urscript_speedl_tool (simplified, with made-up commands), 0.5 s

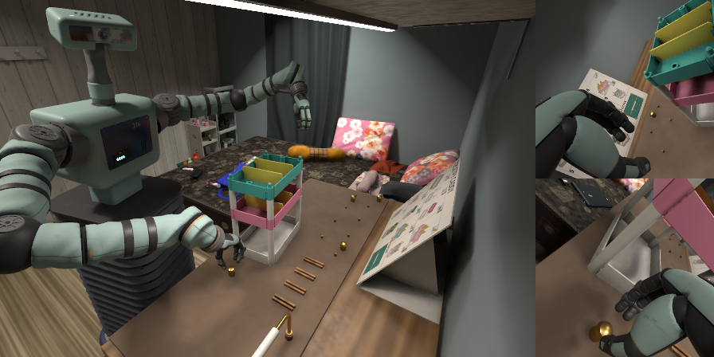R -114 519 543, 0 100 0, 69 0 73, 29, tips 13 19 105, 18 60 106, 4 60 106. L 116 246 925, 3 100 -9, -28 9 95, 30, tips 13 -18 104, 18 -61 105, 3 -61 105. Base. Camera 1374, -1 44 90, 100 2 0

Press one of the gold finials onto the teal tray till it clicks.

right: speedl(in_tool([0.000, -0.001, 0.034, 0.00, 0.01, 0.00]), a=5)
right: rq_move(255)
right: set_thumb([0.000, 0.011, 0.000])
right: set_index([0.000, -0.014, 0.000])
right: set_middle([0.000, -0.014, 0.000])
left: speedl(in_tool([0.000, 0.000, 0.000, 0.00, 0.00, 0.00]), a=5)
left: rq_move(159)
left: set_thumb([0.000, 0.000, 0.000])
left: set_index([0.000, 0.000, 0.000])
left: set_middle([0.000, 0.000, 0.000])
set_base([0.000, 0.000, 0.000])
